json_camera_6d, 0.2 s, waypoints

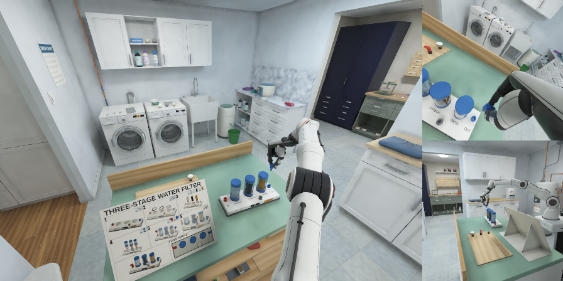R 367 138 965, -6 94 35, -37 -34 86, 2, tips 22 49 177, 23 81 178, 9 64 89, -14 60 80, -31 59 73. Base. Camera 1644, 0 -88 -48
{"arm": {"position": [0.367, 0.138, 0.965], "rotation": [-0.928, 0.074, -0.365, -0.367, -0.345, 0.864], "gripper": 0.002, "thumb": [0.022, 0.049, 0.177], "index": [0.023, 0.081, 0.178], "middle": [0.009, 0.064, 0.089], "ring": [-0.014, 0.060, 0.080], "little": [-0.031, 0.059, 0.073]}, "base": [0.000, 0.000, 0.000]}

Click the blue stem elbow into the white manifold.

{"arm": {"position": [0.376, 0.186, 0.981], "rotation": [-0.933, 0.076, -0.351, -0.355, -0.347, 0.868], "gripper": 0.000, "thumb": [0.023, 0.066, 0.170], "index": [0.026, 0.064, 0.172], "middle": [0.009, 0.064, 0.089], "ring": [-0.015, 0.060, 0.080], "little": [-0.030, 0.059, 0.073]}, "base": [0.000, 0.000, 0.000]}
